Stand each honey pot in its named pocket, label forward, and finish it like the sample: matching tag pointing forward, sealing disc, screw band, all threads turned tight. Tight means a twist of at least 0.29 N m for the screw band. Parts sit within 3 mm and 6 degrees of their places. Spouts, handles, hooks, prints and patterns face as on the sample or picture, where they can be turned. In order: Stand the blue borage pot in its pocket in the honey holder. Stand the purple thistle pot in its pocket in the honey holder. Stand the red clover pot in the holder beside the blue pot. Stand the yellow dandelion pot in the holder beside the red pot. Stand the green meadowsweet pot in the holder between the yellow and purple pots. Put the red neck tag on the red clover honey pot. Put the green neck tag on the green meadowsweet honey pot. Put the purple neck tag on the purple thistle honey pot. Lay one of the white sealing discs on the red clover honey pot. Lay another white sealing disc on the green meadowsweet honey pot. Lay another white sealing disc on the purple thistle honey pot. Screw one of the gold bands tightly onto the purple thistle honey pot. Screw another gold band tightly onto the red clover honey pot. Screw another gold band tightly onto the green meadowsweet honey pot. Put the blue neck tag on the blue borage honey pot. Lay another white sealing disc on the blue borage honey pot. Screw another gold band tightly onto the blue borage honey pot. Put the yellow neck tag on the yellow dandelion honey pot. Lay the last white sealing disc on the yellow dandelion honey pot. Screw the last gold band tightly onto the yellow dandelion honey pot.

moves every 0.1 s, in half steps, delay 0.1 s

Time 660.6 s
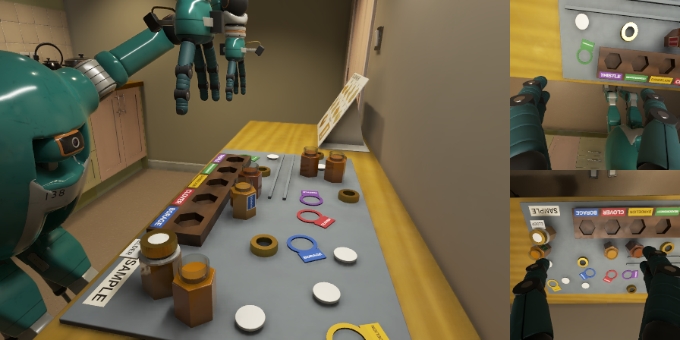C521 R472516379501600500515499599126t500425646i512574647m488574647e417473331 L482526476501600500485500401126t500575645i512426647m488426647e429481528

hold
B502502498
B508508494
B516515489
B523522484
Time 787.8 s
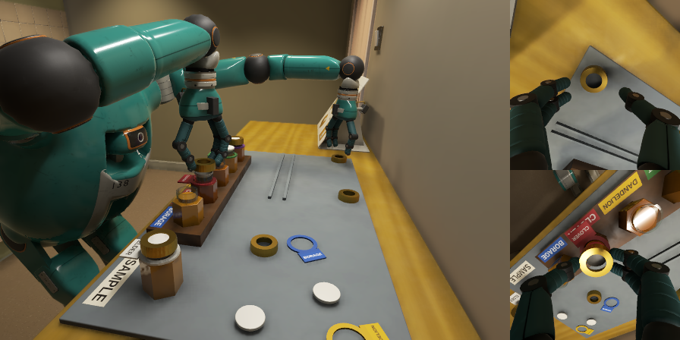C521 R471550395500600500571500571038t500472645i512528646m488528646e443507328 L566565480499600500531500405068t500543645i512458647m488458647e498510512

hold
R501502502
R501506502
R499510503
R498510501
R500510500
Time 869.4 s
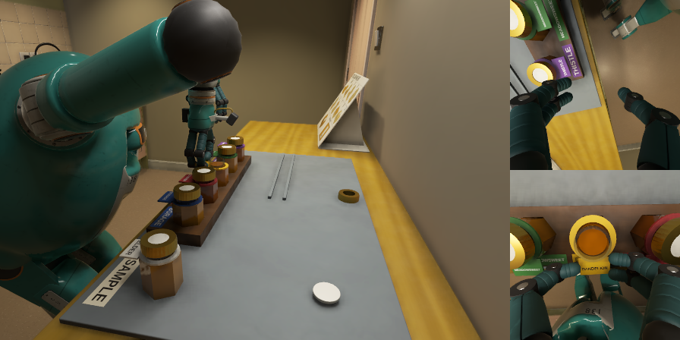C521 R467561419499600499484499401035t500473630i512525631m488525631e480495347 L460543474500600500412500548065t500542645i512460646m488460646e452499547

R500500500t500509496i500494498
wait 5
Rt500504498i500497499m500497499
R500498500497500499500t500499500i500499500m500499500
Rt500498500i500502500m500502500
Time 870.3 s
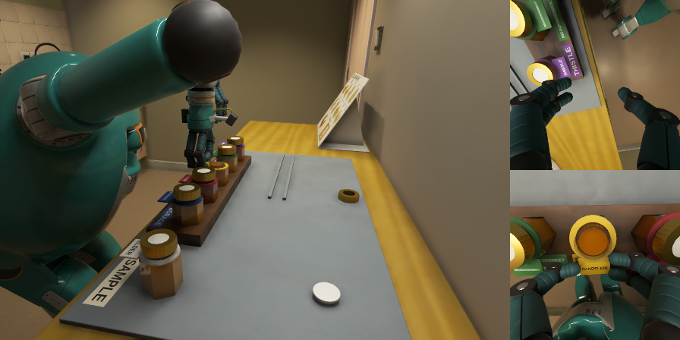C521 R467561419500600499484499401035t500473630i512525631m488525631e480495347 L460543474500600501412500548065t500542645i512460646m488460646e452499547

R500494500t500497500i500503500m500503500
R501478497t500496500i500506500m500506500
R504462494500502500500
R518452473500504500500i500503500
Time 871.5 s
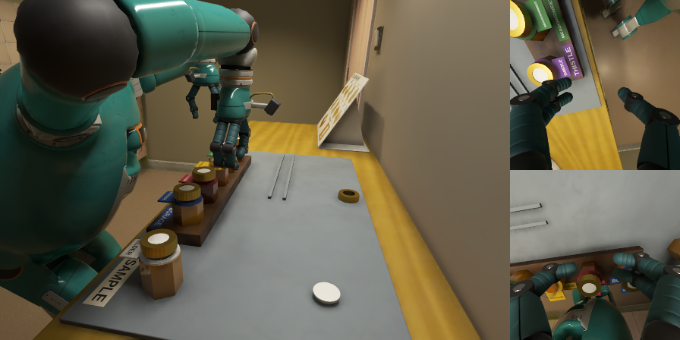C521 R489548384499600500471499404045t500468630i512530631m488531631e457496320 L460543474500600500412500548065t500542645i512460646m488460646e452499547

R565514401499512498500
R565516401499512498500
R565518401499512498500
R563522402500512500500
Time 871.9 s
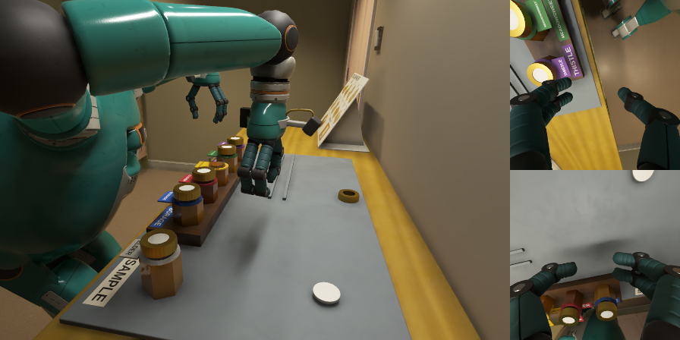C521 R503551362500600500462499407045t500468630i512530631m488531631e449500313 L460543474500600500412500548065t500542645i512460646m488460646e452499547

R562524405500512500500
R561526410499510498500
R555530417499508498500
R544530431499508498500
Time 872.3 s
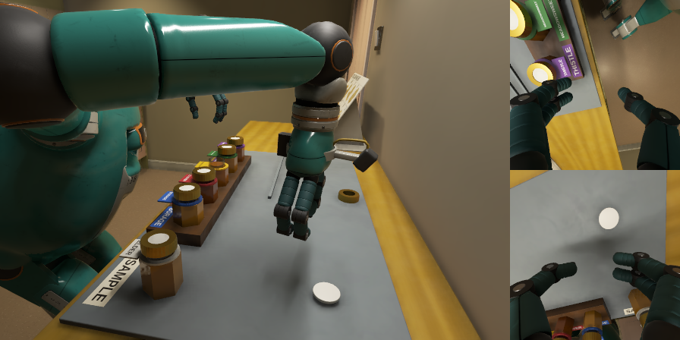C521 R516557342499600500455500411045t500468630i512530631m488531631e448502312 L460543474500600500412500548065t500542645i512460646m488460646e452499547

R534530448499506498500e512502505
R523528469
R511524486499502498500
R502516495
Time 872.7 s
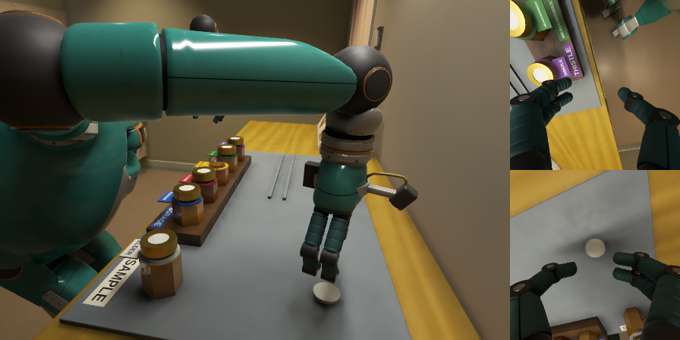C521 R523563332500600500452500412045t500468630i512530631m488531631e451503313 L460543474500600500412500548065t500542645i512460646m488460646e452499547

R499506498
hold
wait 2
Rt500496505i500505505m500505505
Rt500484513i500519513m500518513
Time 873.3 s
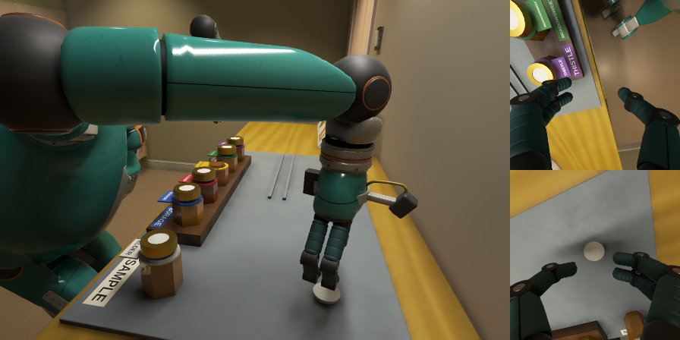C521 R523564331500600500451500413045t500468630i512530631m488531631e451503313 L460543474500600500412500548065t500542645i512460646m488460646e452499547

Rt500471516i500534515m500533515
Rt500464511i500537510m500537510
Rt500473504
Rt500484499i500512500
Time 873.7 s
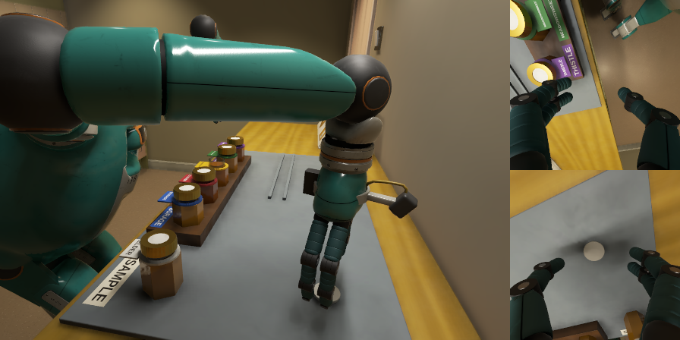C521 R523564331500600500451500413103t500441646i512562647m488562647e451503313 L460543474500600500412500548065t500542645i512460646m488460646e452499547

hold
Rt500497499
Rt500504500i500496500m500496500
Rt500513500i500488500m500488500
R501502502
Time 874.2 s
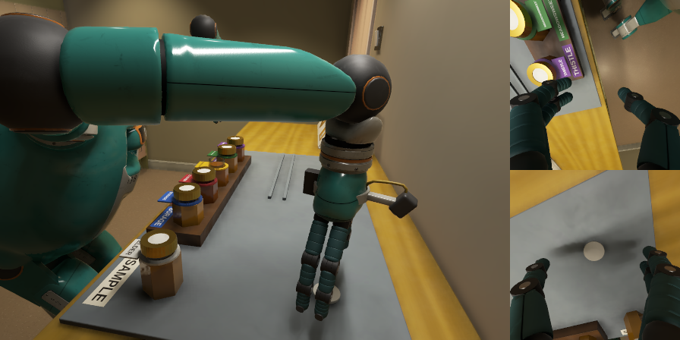C521 R523564331500600500451500413126t500426645i512573647m488573647e451503313 L460543474500600500412500548065t500542645i512460646m488460646e452499547

Rt500510499i500489499m500489499
R501502502t500507500i500489500m500489500
R502502499t500505500i500489500m500489500
R502502499t500505500i500488500m500488500
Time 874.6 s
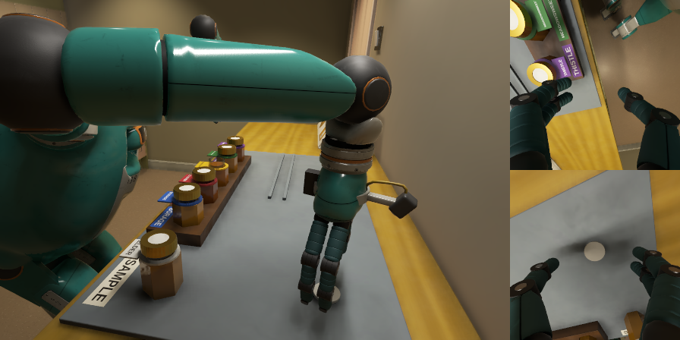C521 R523565331500600500451500413101t500440645i512558647m488558647e451503313 L460543474500600500412500548065t500542645i512460646m488460646e452499547

R501502502t500505500i500489500m500489500
R501502502t500507500i500488500m500488500
R501504502t500508500i500488500m500488500
Rt500509500i500488500m500488500
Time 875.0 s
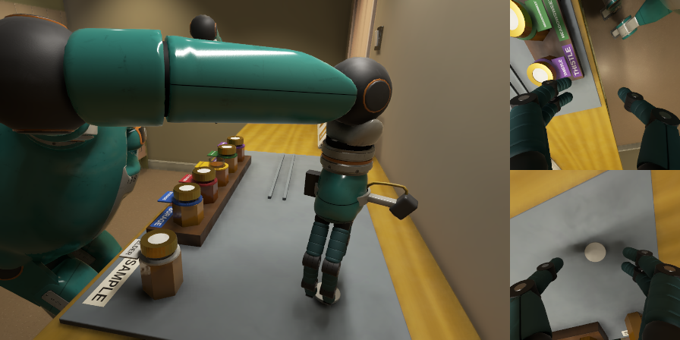C521 R523565331500600500451500413081t500447646i512545647m488545647e451503313 L460543474500600500412500548065t500542645i512460646m488460646e452499547

Rt500509500i500489500m500489500
R500502500t500509500i500495500m500495500
Rt500509500i500495500m500495500
R501502502t500511500
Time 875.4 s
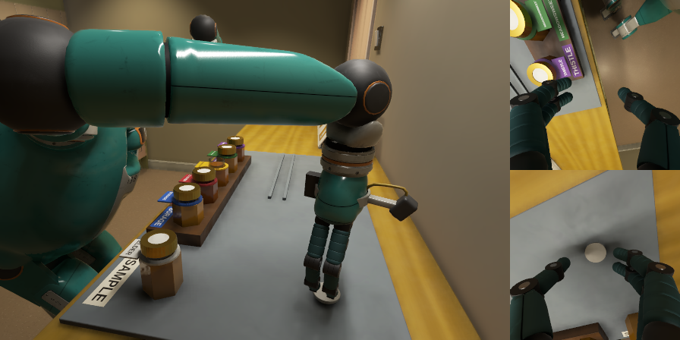C521 R523566332500600500451500413058t500457646i512533647m488532647e451504314 L460543474500600500412500548065t500542645i512460646m488460646e452499547

R501502502t500501500
R500502500t500505499i500494499m500494499
R500502500t500501500i500499500m500499500
R500502500t500507499i500497499m500497499
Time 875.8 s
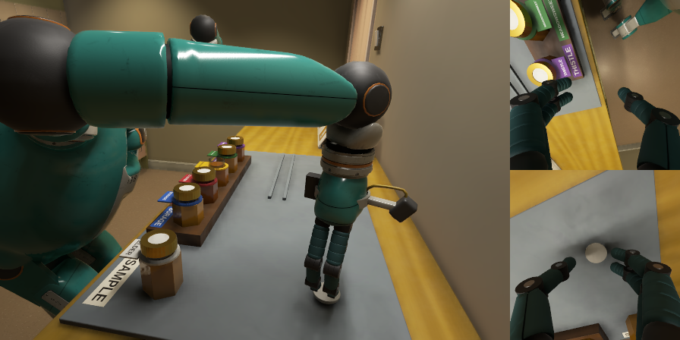C521 R523566332500600500451500413048t500464646i512529647m488529647e451504314 L460543474500600500412500548065t500542645i512460646m488460646e452499547

R500502500t500503500i500502500m500502500
R500502500t500503500m500502500
R500502500
R500502500
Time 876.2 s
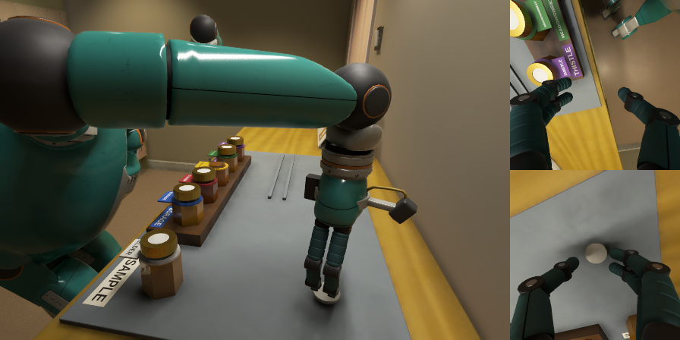C521 R523567332500600500451500413042t500469645i512528646m488528646e451504314 L460543474500600500412500548065t500542645i512460646m488460646e452499547

R500502500
R500502500
R500504500
R500504500
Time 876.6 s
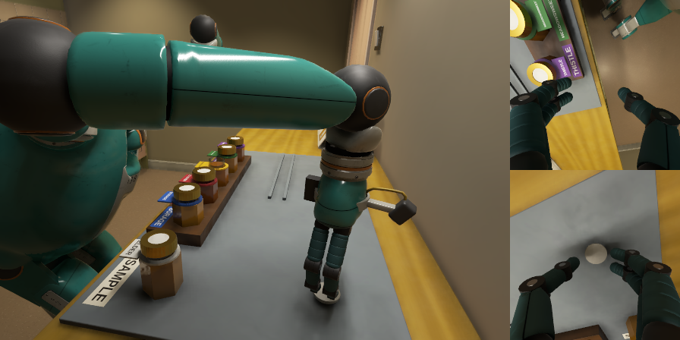C521 R523567332500600500451500413043t500469645i512529646m488529646e451504314 L460543474500600500412500548065t500542645i512460646m488460646e452499547

R500510500
R500520500
R500524500
R500524500
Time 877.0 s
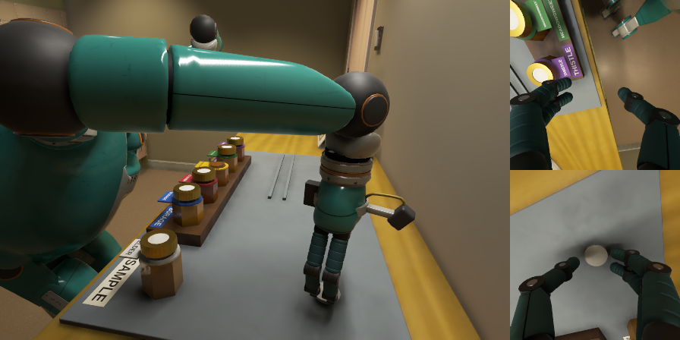C521 R523570332500600500451500413043t500469645i512529646m488529646e452504313 L460543474500600500412500548065t500542645i512460646m488460646e452499547

R500520500
R500514500
hold
hold
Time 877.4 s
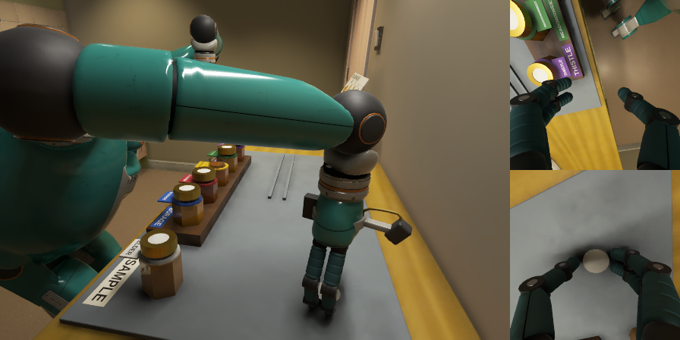C521 R523574332500600499451500413043t500470645i512529646m488529646e452505313 L460543474500600500412500548065t500542645i512460646m488460646e452499547

Rt500505500i500496500m500495500
R500502500
hold
Rt500504500i500496500m500496500
Rt500504499i500498500m500498500
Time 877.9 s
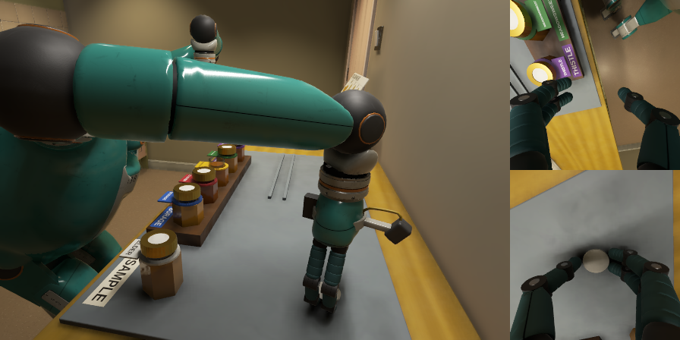C521 R523573332500600500451500413037t500472646i512526646m488526646e452505314 L460543474500600500412500548065t500542645i512460646m488460646e452499547

Rt500505499i500498500m500497500
R499496498t500505499i500498500
R499486498
R497472504i500497499m500496499
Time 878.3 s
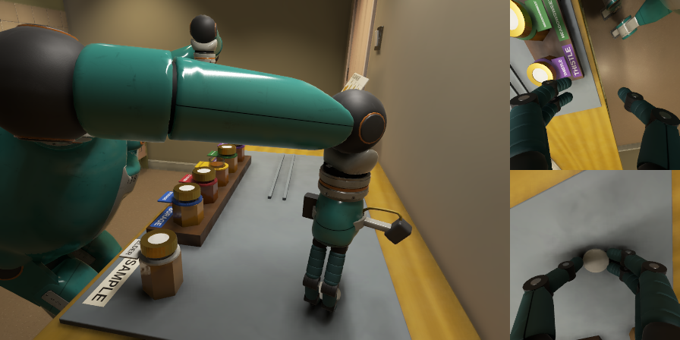C521 R523573332500600499451500413032t500475645i512524646m488525647e452505313 L460543474500600500412500548065t500542645i512460646m488460646e452499547

R493460512
R481450534500502500500
R468442558500506500500
R455444580501508502500
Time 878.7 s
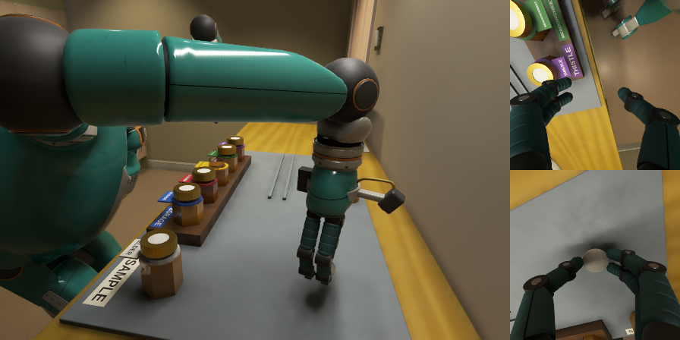C521 R520564337500600500450500413032t500475645i512524646m488524647e450503313 L460543474500600501412500548065t500542645i512460646m488460646e452499547

R445450596501508502500
R442460604500508500500
R441466607500510500500
R439470608501510502500e522484518
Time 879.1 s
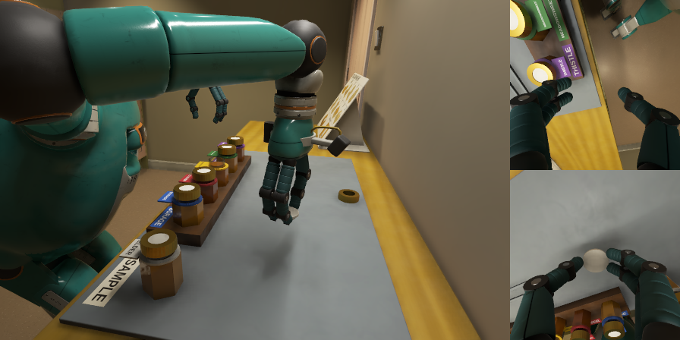C521 R509554358501600500445500417032t500475645i512524646m488524647e449501313 L460543474500600501412500548065t500542645i512460646m488460646e452499547

R438474606499510503500e529482523
R437478609501510502500e537482531
R438482610501512502500
R440484610500512500500
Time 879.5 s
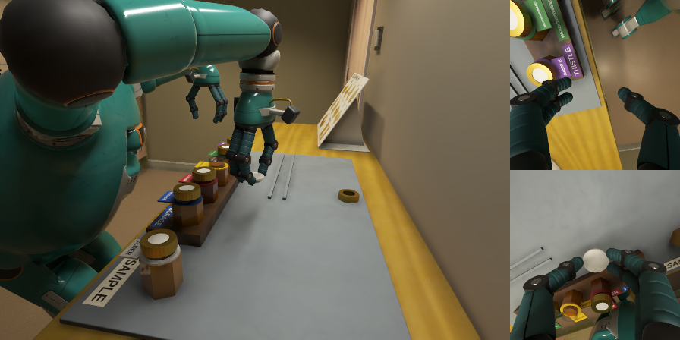C521 R496548382500600500439500421032t500475645i512524646m488524647e455498318 L460543474500600501412500548065t500542645i512460646m488460646e452499547

R440488610500510500500
R440494605501508502500
R444500599501508502500e552474570
R452506584503508501500
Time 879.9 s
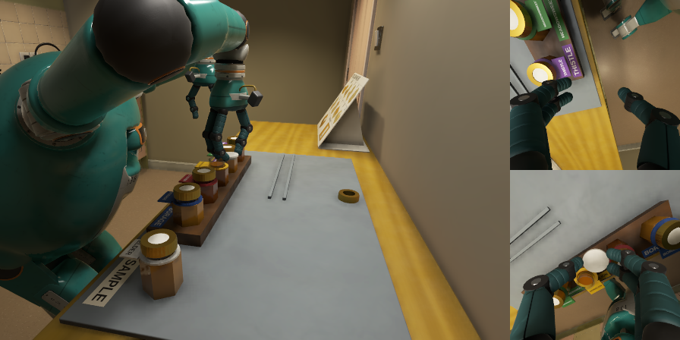C521 R483546405500600499433499425032t500475645i512524646m488524647e468494331 L460543474500600501412500548065t500542645i512460646m488460646e452499547

R462510568502506499500
R476518543
R489522523501502502500
R497516508
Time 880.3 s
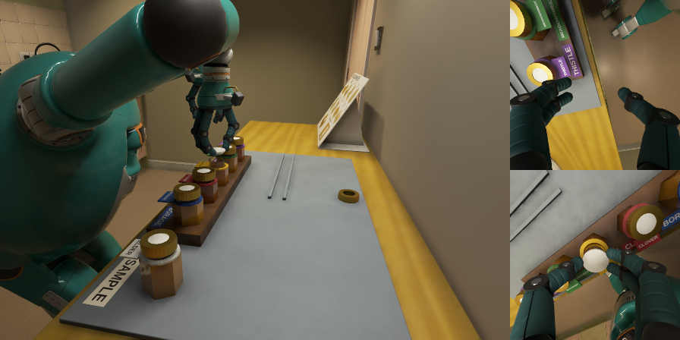C521 R476549418500600500431500428032t500475645i512524646m488524647e476490343 L460543474500600501412500548065t500542645i512460646m488460646e452499547

R500506500
hold
R500500500
hold
R501504502
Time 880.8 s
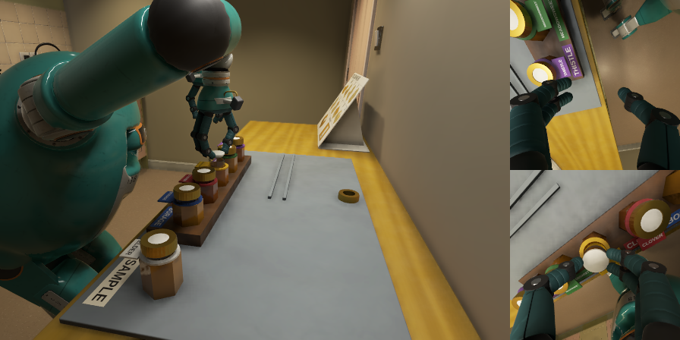C521 R475551418500600500430500428032t500475645i512524646m488524647e477491344 L460543474500600500412500548065t500542645i512460646m488460646e452499547

R501508502
R500510500
R500510500
R500510500
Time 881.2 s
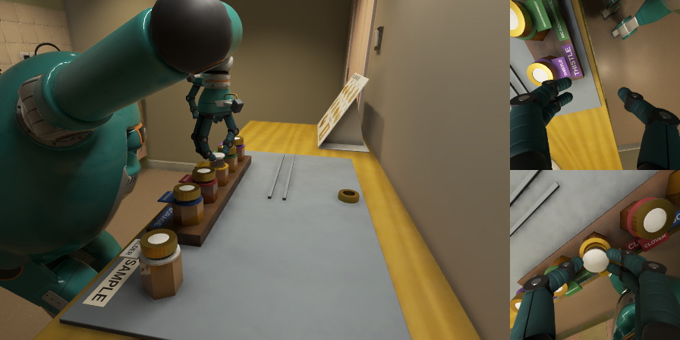C521 R475552418500600500430500428032t500475645i512524646m488524647e477492344 L460543474500600500412500548065t500542645i512460646m488460646e452499547

R500510500
hold
R500502500
hold
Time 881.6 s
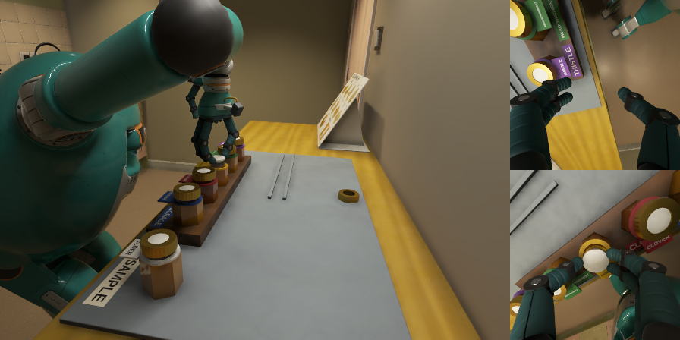C521 R475554418500600500430500428032t500475645i512524646m488524647e478493344 L460543474500600500412500548065t500542645i512460646m488460646e452499547

hold
Rt500502500i500499500m500498500
R500498500t500501500i500499500m500499500
Rt500498500i500502500m500502500
R500496500t500497500i500503500m500503500
R502480499501498497500t500496500i500504500m500504500
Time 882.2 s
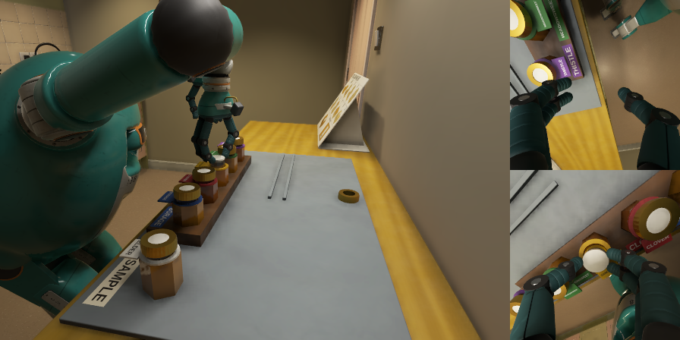C521 R475554418500600500430500428033t500474646i512524646m488525647e478493344 L460543474500600500412500548065t500542645i512460646m488460646e452499547

R508462498501492497500t500492500i500508500m500508500
R538462497500476500500t500485500i500516500m500515500
R573472495498458501500m500514500
R601488493500444500500e509516505
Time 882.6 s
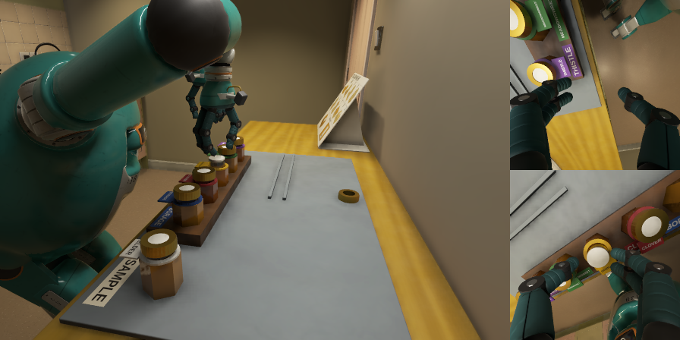C521 R479547418501600500437501423049t500466646i512532646m488532647e477491344 L460543474500600500412500548065t500542645i512460646m488460646e452499547

R614500491500434500500e513520509
R618508491500426500500e518524514
R618514491500420500500
R619520493502418499500
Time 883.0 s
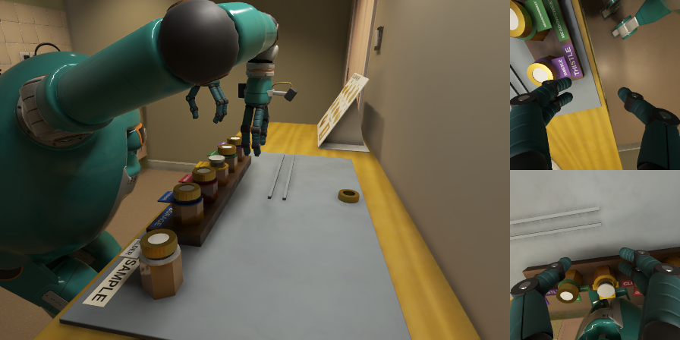C521 R502546416500600500479500402067t500457646i512542646m488542647e480496346 L460543474500600501412500548065t500542645i512460646m488460646e452499547

R619524493502418499500
R616528492501420497500
R615532493501422497500
R608534494501430497500
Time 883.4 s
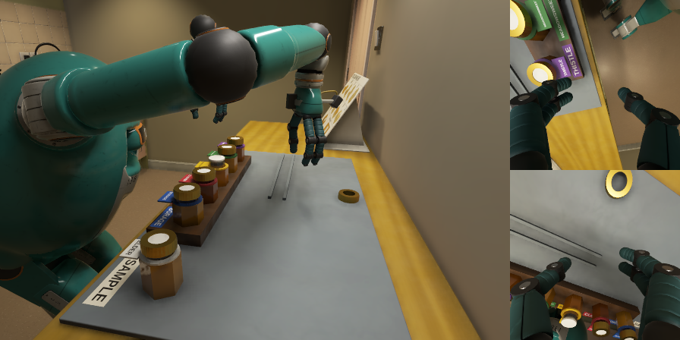C521 R528551414499600500538501407068t500457646i512542646m488542647e486503354 L460543474500600501412500548065t500542645i512460646m488460646e452499547

R598536495501438497500
R580536494501450497500
R563536496499460498500
R539534499498474496500
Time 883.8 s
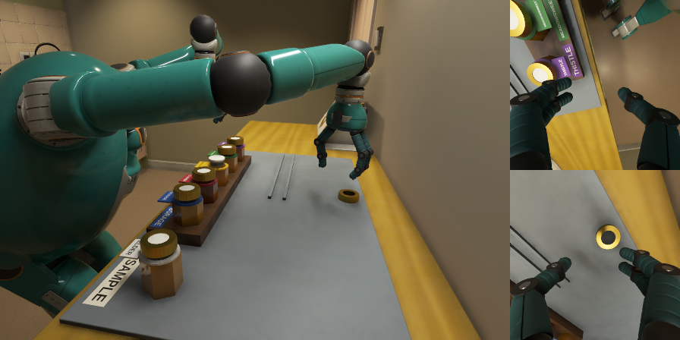C521 R548558412499600501575501434068t500457646i512542646m488542647e491509366 L460543474500600501412500548065t500542645i512460646m488460646e452499547

R518528500501486497500
R506516499501494497500
hold
hold
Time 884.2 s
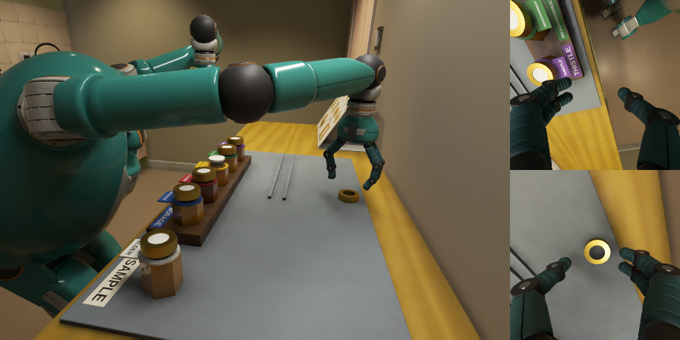C521 R554564411500600500583500444068t500457646i512542646m488542647e492512370 L460543474500600501412500548065t500542645i512460646m488460646e452499547

hold
R502514499t500505500i500495501m500495500
R502528499
R502536499t500505500i500495500m500495500
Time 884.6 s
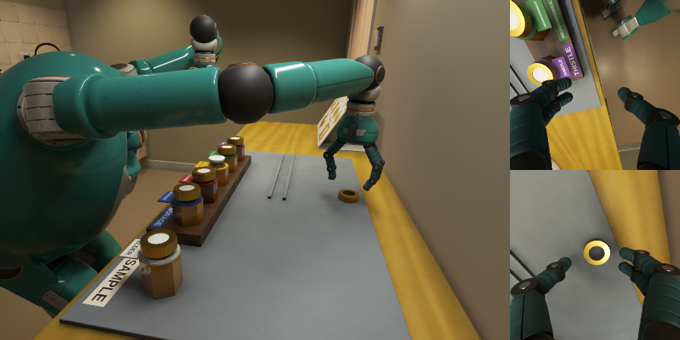C521 R554565411501600500583500444067t500458646i512541646m488542647e492513370 L460543474500600500412500548065t500542645i512460646m488460646e452499547

R503532501t500505500i500495500m500495500
R501526502t500505500i500495500m500495500
R500516500t500505500i500495500m500495500
Rt500505500i500495500m500495500
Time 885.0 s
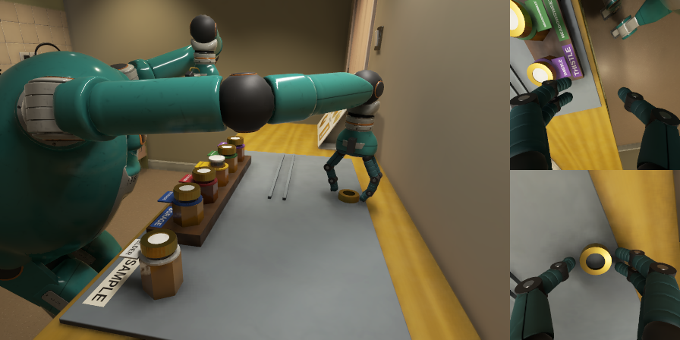C521 R554572411501600500583500444054t500464646i512535647m488535647e492516370 L460543474500600500412500548065t500542645i512460646m488460646e452499547

Rt500505500i500495500m500495500
R500500500t500505500i500495500m500495500
Rt500506500i500495500m500494500
Rt500501500i500495500m500499500
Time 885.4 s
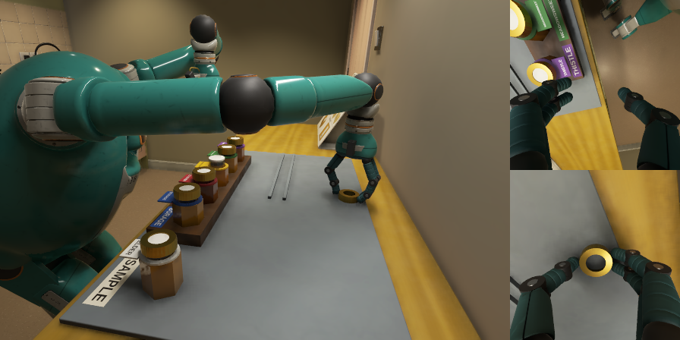C521 R554573411501600500583499444043t500470646i512529647m488530647e492517370 L460543474500600500412500548065t500542645i512460646m488460646e452499547

Rt500507498i500495499m500495499
Rt500519494i500487496m500486496
R500498500t500530488i500479493m500477493
R498482501501496502500t500531487i500476492m500475492
R492464502501490502500t500531487i500476492m500474492
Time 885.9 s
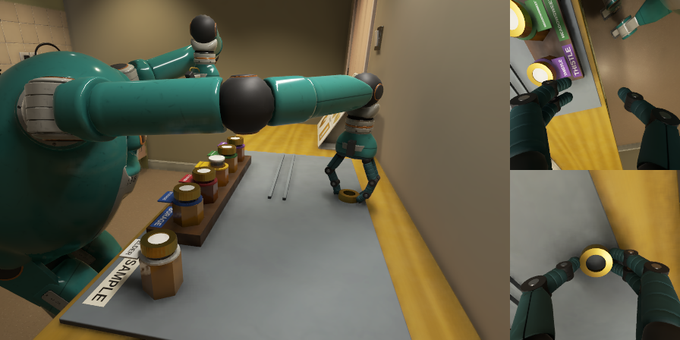C521 R554573411501600500583500444039t500472645i512528647m488529647e492517370 L460543474500600500412500548065t500542645i512460646m488460646e452499547

R466452503500476500500e494466474
R437448504499458498500i500475492
R413448505500442500500
R396450506501430502500
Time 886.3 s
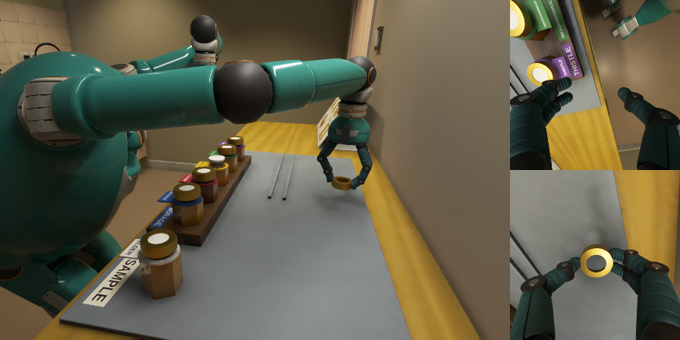C521 R547564412501600500592499460038t500473645i512527647m488529647e490511364 L460543474500600500412500548065t500542645i512460646m488460646e452499547

R388456508499422503500
R385460507498416501500
R384464508501414502500
R381468507501414502500e477478462
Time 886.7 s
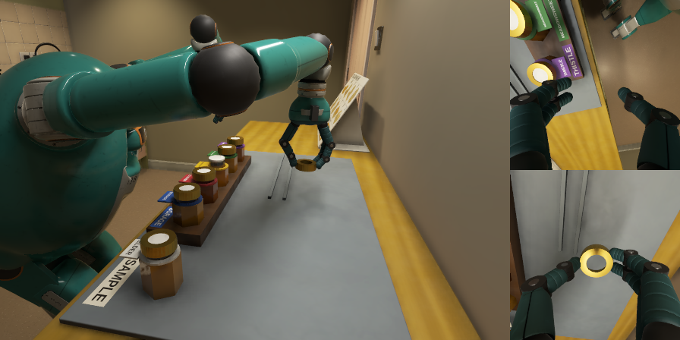C521 R524554414501600500599499516038t500473645i512527647m488529647e485506351 L460543474500600500412500548065t500542645i512460646m488460646e452499547

R381472507499416503500
R382474509499418503500
R386482509501424502500
R395488509501434502500
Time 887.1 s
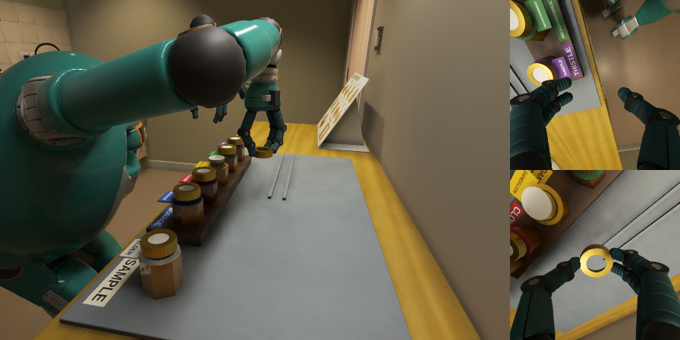C521 R498548416501600500571499571038t500473645i512527647m488529647e481502345 L460543474500600500412500548065t500542645i512460646m488460646e452499547

R410496508499446503500
R427504507499458503500e500492504
R453516505499474503500
R478520504501486502500
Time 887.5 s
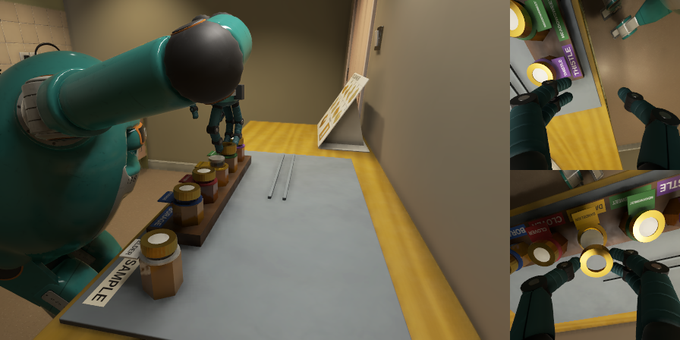C521 R479547417501600500536500593038t500473645i512527647m488529647e480500344 L460543474500600500412500548065t500542645i512460646m488460646e452499547

R492514502501492502500
R498506501
R500502500501500502500
hold
